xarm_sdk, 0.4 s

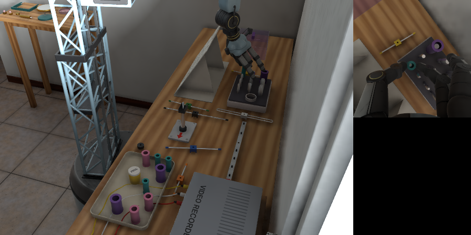R 661 86 129, 37 24 -90, 62 -79 5, 21, tips 0 -25 176, 30 94 177, 0 20 178, -30 94 177. Camera 499 -1423 937, -9 79 -61, 99 11 0
arm.set_servo_cartesian([661.1, 85.7, 128.8, 177.1, -26.1, 39.4])
arm.set_gripper_position(118)
arm.move_thumb(0.0, -24.5, 175.9)
arm.move_index(30.3, 94.1, 176.6)
arm.move_middle(0.0, 19.8, 178.1)
arm.move_ring(-30.3, 94.2, 176.6)

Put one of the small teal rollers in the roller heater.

arm.set_servo_cartesian([653.0, 14.4, 150.3, 177.0, -26.0, 32.2])
arm.set_gripper_position(277)
arm.move_thumb(0.0, -40.2, 175.5)
arm.move_index(30.3, 112.8, 166.2)
arm.move_middle(0.0, 35.1, 178.1)
arm.move_ring(-30.3, 116.1, 164.2)
